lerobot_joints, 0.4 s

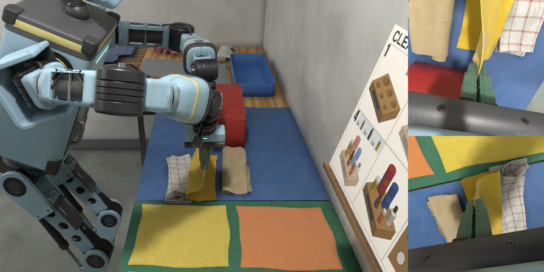R joints 133 44 -125 110 -81 62 -32, 471 -219 128, 0 8 -100, -100 -1 0, 2. L joints 108 17 -93 95 -96 86 -14, 472 25 119, -1 -1 -100, -100 3 1, 2. Torso joints 433. Base. Camera 473 -1208 769, 0 87 -48, 100 0 0
{"right_j1.pos": 133.2, "right_j2.pos": 43.8, "right_j3.pos": -124.7, "right_j4.pos": 109.6, "right_j5.pos": -80.7, "right_j6.pos": 62.1, "right_j7.pos": -31.8, "right_grip.pos": 2, "left_j1.pos": 107.6, "left_j2.pos": 17.0, "left_j3.pos": -92.7, "left_j4.pos": 94.6, "left_j5.pos": -95.5, "left_j6.pos": 85.6, "left_j7.pos": -13.6, "left_grip.pos": 2, "t1.pos": 433.1, "forward.pos": 0.0, "left.pos": 0.0, "turn_left.pos": 0.0}

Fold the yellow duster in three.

{"right_j1.pos": 129.4, "right_j2.pos": 41.3, "right_j3.pos": -124.3, "right_j4.pos": 103.6, "right_j5.pos": -80.8, "right_j6.pos": 60.7, "right_j7.pos": -34.9, "right_grip.pos": 0, "left_j1.pos": 105.8, "left_j2.pos": 15.3, "left_j3.pos": -93.5, "left_j4.pos": 88.3, "left_j5.pos": -96.9, "left_j6.pos": 83.7, "left_j7.pos": -18.0, "left_grip.pos": 0, "t1.pos": 433.1, "forward.pos": 0.1, "left.pos": 0.1, "turn_left.pos": 0.0}
